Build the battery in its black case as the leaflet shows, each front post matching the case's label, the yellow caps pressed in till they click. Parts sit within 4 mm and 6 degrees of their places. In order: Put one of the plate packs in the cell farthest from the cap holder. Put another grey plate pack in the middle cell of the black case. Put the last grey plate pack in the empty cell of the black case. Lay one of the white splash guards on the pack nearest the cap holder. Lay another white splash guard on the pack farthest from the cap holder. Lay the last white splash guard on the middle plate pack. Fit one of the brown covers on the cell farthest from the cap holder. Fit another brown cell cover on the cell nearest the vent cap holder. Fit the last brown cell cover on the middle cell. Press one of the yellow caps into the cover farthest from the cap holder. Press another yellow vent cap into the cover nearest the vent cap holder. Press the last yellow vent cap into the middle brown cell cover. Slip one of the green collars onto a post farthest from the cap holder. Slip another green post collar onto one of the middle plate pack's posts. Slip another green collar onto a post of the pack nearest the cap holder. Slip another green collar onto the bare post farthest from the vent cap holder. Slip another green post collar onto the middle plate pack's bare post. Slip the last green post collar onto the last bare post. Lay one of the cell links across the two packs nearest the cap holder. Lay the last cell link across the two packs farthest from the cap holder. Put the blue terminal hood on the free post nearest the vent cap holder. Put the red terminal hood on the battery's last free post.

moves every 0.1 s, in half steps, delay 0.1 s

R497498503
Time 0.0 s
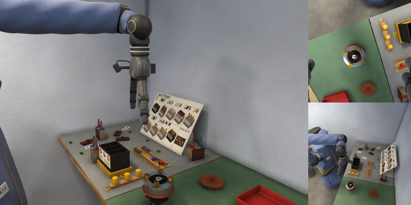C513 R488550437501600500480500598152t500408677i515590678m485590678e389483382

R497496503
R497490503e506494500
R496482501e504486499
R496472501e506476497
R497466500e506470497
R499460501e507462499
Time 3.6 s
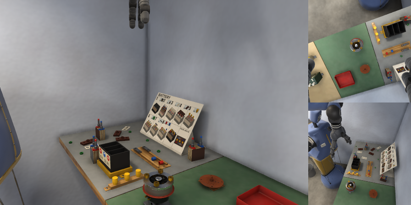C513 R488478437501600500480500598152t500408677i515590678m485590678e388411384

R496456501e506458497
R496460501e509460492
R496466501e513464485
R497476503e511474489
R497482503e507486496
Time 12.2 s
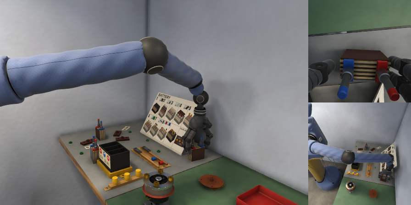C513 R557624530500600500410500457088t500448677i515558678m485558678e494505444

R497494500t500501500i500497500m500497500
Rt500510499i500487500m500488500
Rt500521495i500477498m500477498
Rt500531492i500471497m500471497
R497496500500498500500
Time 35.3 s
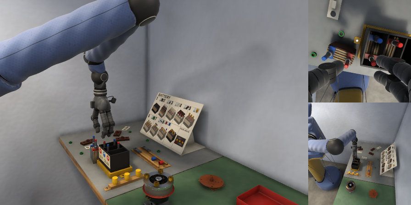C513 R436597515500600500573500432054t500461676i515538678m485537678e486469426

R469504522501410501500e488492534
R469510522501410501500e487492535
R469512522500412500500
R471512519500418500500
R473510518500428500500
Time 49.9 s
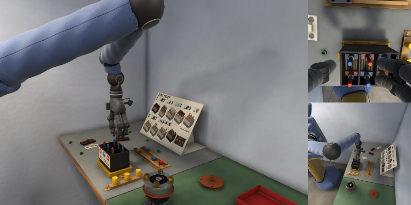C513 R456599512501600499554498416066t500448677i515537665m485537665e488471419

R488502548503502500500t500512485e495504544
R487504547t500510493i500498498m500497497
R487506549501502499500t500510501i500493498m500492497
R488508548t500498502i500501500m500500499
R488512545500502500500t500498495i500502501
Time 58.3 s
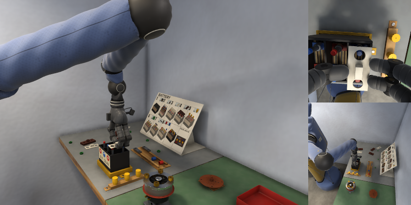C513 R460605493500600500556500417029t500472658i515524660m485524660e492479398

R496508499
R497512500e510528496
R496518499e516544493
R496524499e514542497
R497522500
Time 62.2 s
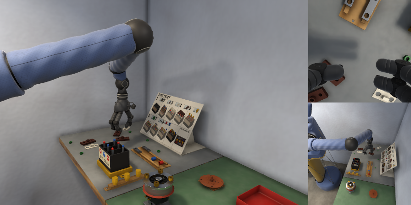C513 R455613567499600499444499417048t500464658i515535660m485534660e480490467

R493532622503558497500
R493534622503558497500
R493532622503558497500
R493532624503558497500
R493532622503556497500
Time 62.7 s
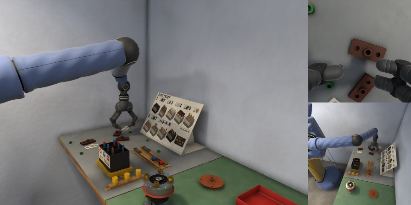C513 R453622599499600499410499457048t500464658i515535660m485534660e465505495

R492528609501550496500
R495524595501544496500
R496520582503540497500e394556583
R498518566503532497500e397544572
R499512554501526496500e397540567
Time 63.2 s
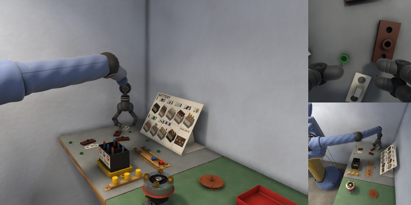C513 R451630626499600499400499500048t500464658i515535660m485534660e441520519

R499510545501522496500e390552562
R498510544501522499500e373570562
R497508540503518497500e372584555
R492502535503514497500e409564536
R496496518501508496500e457528514
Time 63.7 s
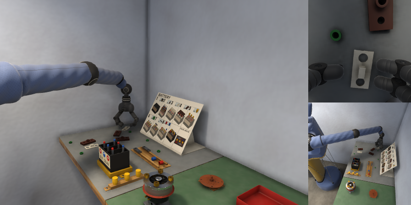C513 R451634639499600499402499521048t500464658i515535660m485534660e413533535

R499496501500504497500e489508503
hold
hold
R499498493
hold
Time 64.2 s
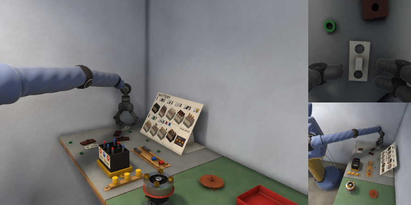C513 R451634642500600500403500525048t500464658i515535660m485534660e407535537

R497502491t500505500i500495500m500495500
R496514484e526490492
R495522480501498499500m500495500e538486485
R499520484t500505500i500495500m500495500e524500490
R496518490t500505500i500495500m500495500e499520499
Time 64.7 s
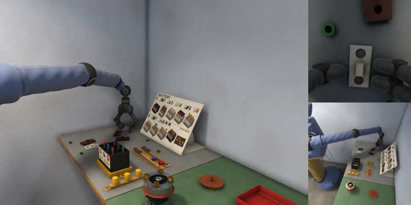C513 R451638641500600501403500524037t500469658i515529660m485529660e414532534

Rm500495500e490520504
Rt500503500i500496500m500495500
Rt500502500i500496500m500495500
Rt500498500i500496500m500501500
Rt500500499i500501500m500499500
Rt500502498i500499499m500498499
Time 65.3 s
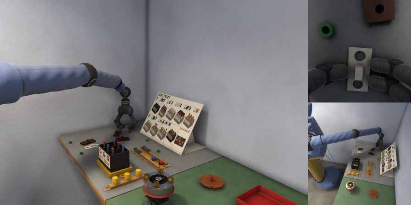C513 R451639641500600501403500524029t500472659i515524660m485524660e414532534

R497498494
R497492494t500503499i500498499m500497499
R496486493
R496478493
R497472491
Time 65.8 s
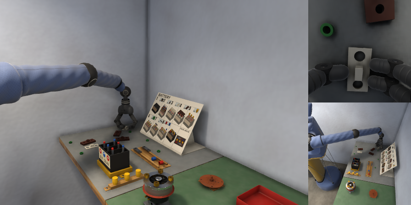C513 R451638641500600501403500524029t500472658i515524659m485524660e414532534

R496472493t500504499
R496482493
hold
hold
hold
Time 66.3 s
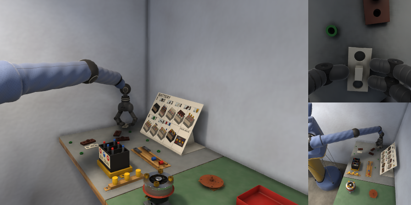C513 R451634640500600501403500524029t500472659i515524659m485524660e415528534

hold
hold
R496498490
R494498489
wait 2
R497498494
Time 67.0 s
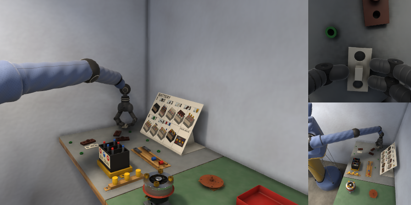C513 R451634640500600501403500524029t500472659i515524659m485524660e417527533

hold
R497498486500502500500
R496494473500504500500
R498488455500506500500
R497484436499508501500
R497480425499512501500
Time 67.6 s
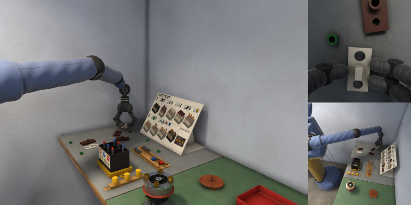C513 R450633636501600501404501526029t500472659i515524659m485524660e427522528

R495476415499514501500
R494474402499516501500e599462421
R493470390499518501500e597462414
R493468381499518501500e595466405
R495466377499518501500e588472404
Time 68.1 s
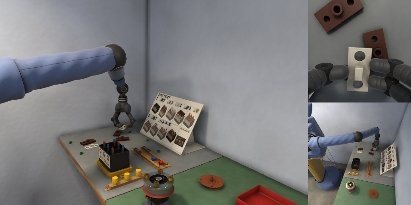C513 R450627613501600501408501539029t500472659i515524659m485524660e455509506

R493468373497520503500e580478402
R493468375497520503500e565462406
R493468375497520503500e552452410
R493466375497520503500e549458407
R493468375497522503500
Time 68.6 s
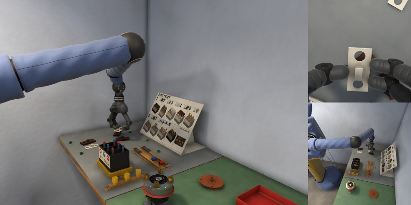C513 R449619581501600502416500554029t500472659i515524659m485524660e475497480

R496468375496522501500
R496466375496520501500
R493466375496520501500e539486400
R493466375499520501500e534486397
R492468377499520501500e531488394
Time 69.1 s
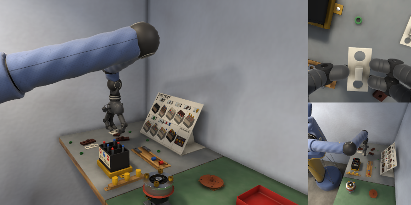C513 R448611549501600501427500569029t500472659i515524659m485524660e488492452

R493472375496520501500e528496394
R494478380496520501500e517484403
R494490394496518501500e508472411
R494498416497514503500e507482427
R495506443496510501500
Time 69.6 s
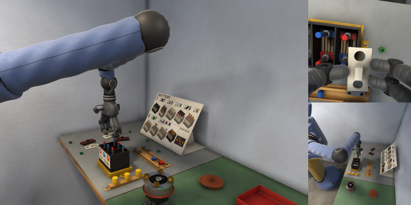C513 R447605518501600502440499580029t500472659i515524659m485524660e493487425

R498506469
R497504489
hold
hold
hold
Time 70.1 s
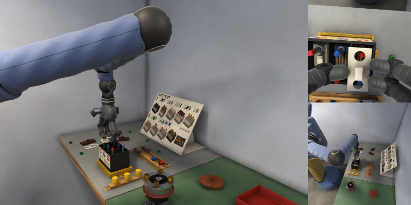C513 R447606510500600500444500583029t500472659i515524659m485524660e494487419

hold
R499496501
R499496504
R499496504
hold
hold
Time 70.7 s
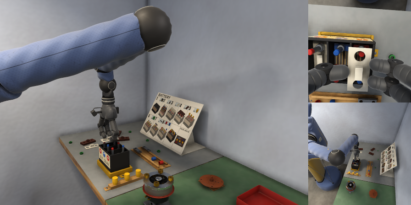C513 R447606511500600500444500583029t500472659i515524659m485524660e494486420

R496498501
R491500503
hold
hold
R497502500
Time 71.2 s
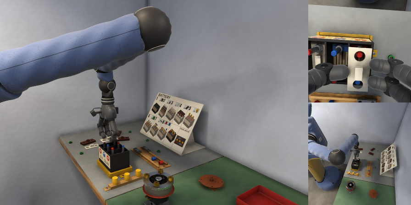C513 R446606511500600500444500583029t500472659i515524659m485524660e494487421

R497510500
R497520500
R497524500
R497520500
R497514500
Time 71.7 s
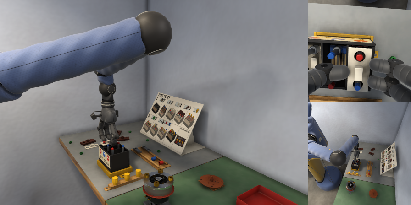C513 R446611511500600500444500583029t500472659i515524659m485524660e495489422

R497506500
hold
hold
Rt500502499i500499500m500498500
Rt500499500i500499500m500499500
Rt500498500i500502500m500502500
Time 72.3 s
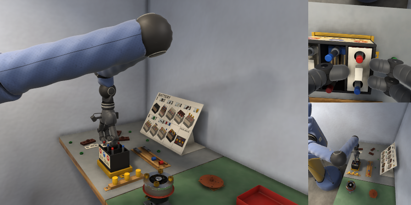C513 R446613511500600500444500583029t500472659i515524660m485524660e495490422

Rt500497500i500503500m500503500
Rt500496500i500505500m500505500
Rt500492501i500508500m500510500
Rt500492500i500508500m500511500
Rt500494501m500510500
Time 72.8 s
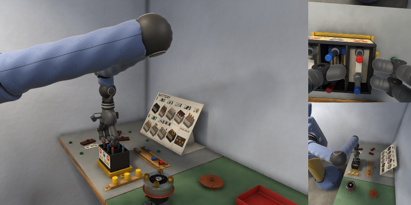C513 R446613511500600500444500583042t500466659i515530660m485530660e495490422

Rt500499499m500505500
Rm500500501
Rm500498500
Rt500501500
R496492501
R494486503m500499500e499490496
R486478517
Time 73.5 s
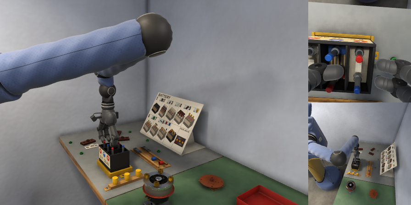C513 R446612511500600500444500583049t500464658i515534660m485535660e495490422

R470470538
R453478563
R438500583e478494597
R431530592e473508616
R431552595501498499500
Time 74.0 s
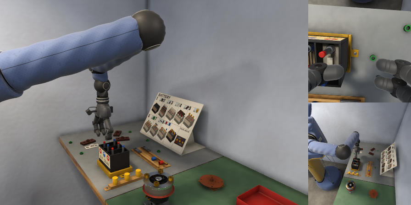C513 R436609526500600500444500583048t500464659i515534660m485535660e491486437

R431566592
R434572590e467550613
R435570585e462550607
R441566580503498500500e461552597
R451554564e468548576
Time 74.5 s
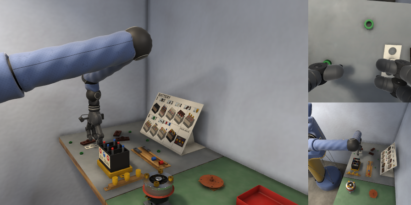C513 R419627549500600499443501582048t500464659i515534660m485535660e481495469

R467538543e478536549
R481520524
R491506508
hold
hold
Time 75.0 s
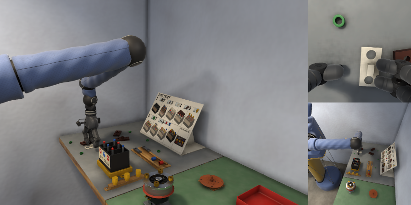C513 R413634558500600500442500582048t500464659i515534660m485535660e475502482

R497498500
R496502501
R494508508
R494512508500498500500
R496512504
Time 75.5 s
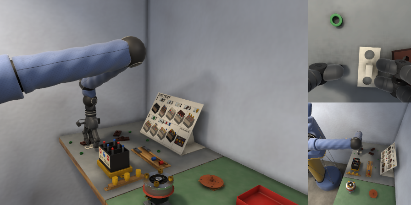C513 R412635559500600501442500582048t500464659i515534660m485535660e475503482

R500506497
R503502492
R506498486
R510498482
R513498479
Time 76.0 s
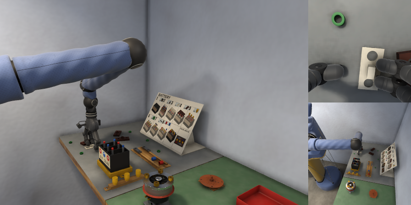C513 R414637557500600501442500581048t500464659i515534660m485535660e476504482

R513498476
R512498478e510496482
R509496483
R503494494
R494488506
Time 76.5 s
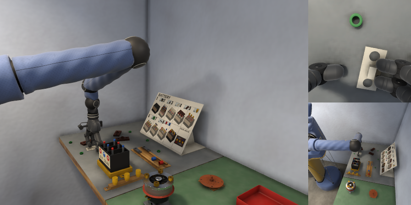C513 R417637552500600501442499581048t500464659i515534660m485535660e479503477

R487486515
R481486521
R484490518
R491492508
hold
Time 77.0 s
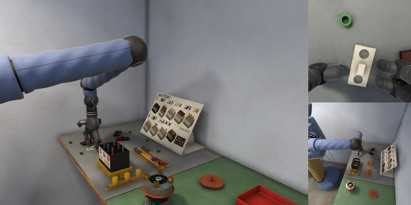C513 R415635556500600500442500581048t500464659i515534660m485535660e477502479

hold
hold
R496504501500510500500t500505500i500495500m500495500
R496510504499520499500
R496514504499520499500m500495500
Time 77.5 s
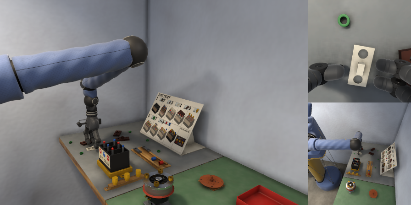C513 R415635556500600500445500584044t500466659i515532660m485533660e477503480

R496514501500516500500t500506500i500495500m500495500
R496514499i500495500m500495500
R499510499501504499500m500495500
Rt500502500i500496500m500495500
Rt500502500i500496500m500495500
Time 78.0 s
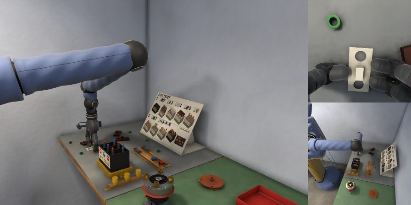C513 R414639556500600500454500589030t500473659i515526660m485525660e477507481

Rt500498500i500500501m500500501
Rt500500499i500499500m500499500
R497498500t500502498i500499499m500499499
R497496500
R497488500t500504499i500497499m500497499
R497480500t500503499
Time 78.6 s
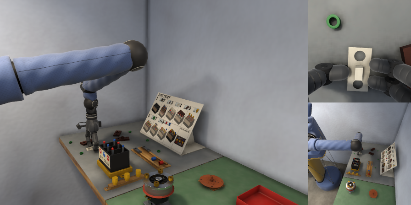C513 R414639557501600500454500589029t500472658i515524660m485524660e477507481

R497472500e500482494
R496472499e500482494
R496480499e500492497
Re500502500
hold
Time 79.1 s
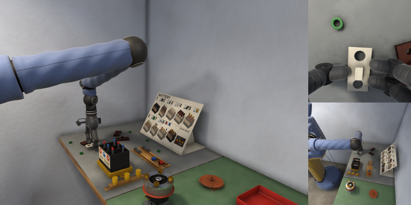C513 R414633556501600501454500589029t500472658i515524660m485524660e476503480

hold
R506488489
R516478473500498500500
R533458448500496500500e532470435
R548444426499496501500e541460410
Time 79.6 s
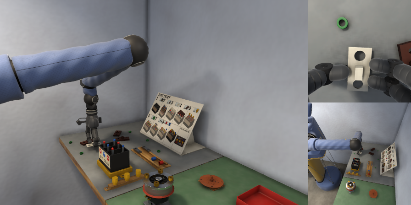C513 R416632554501600500454500589029t500472658i515524660m485524660e478502477

R559432412499496501500e547456387
R562428406500494500500e544460379
R565426403499494499500e540460372
R565428403497494500500e534466369
R566436402497494500500e530474365
